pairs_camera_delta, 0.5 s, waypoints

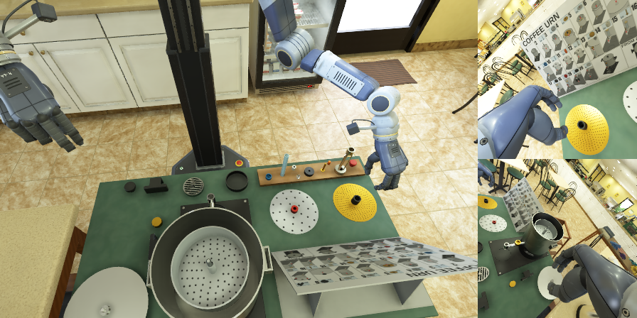R -325 -45 477, 2 59 81, 66 60 -45, 28, tips 15 25 124, 23 69 126, 6 68 126, -10 40 66, -21 39 60. L 408 59 751, 2 59 81, -36 -75 55, 38, tips 15 -21 124, 24 -73 125, 6 -74 125, -10 -40 66, -22 -39 60. Base. Camera 807, -2 -59 -81

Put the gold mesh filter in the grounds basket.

R: position x=+2 y=+50 z=+71 grip=+1 middle middle_x=+0 middle_y=+0 middle_z=+0 ring ring_x=+0 ring_y=+0 ring_z=+0 little little_x=+0 little_y=+0 little_z=-1 | L: position x=+1 y=+58 z=+80 rotation rx=-0.4 ry=-0.2 rz=-0.3 thumb thumb_x=+0 thumb_y=+0 thumb_z=+0 index index_x=+0 index_y=+0 index_z=+0 middle middle_x=+0 middle_y=+0 middle_z=+0 ring ring_x=+0 ring_y=+1 ring_z=+0 little little_x=+0 little_y=+0 little_z=+0 | base forward=+0 left=+0 turn_left=+0.0
